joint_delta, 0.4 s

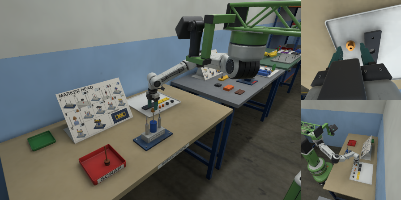R joints 27 84 -116 95 81 -65 -27, 863 115 842, 0 0 -100, 99 16 0, 54. Torso joints 463. Base. Camera -83 773 1484, 74 -50 -45, -56 -83 0

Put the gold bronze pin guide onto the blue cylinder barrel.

R496485492486488508498476 B500500500
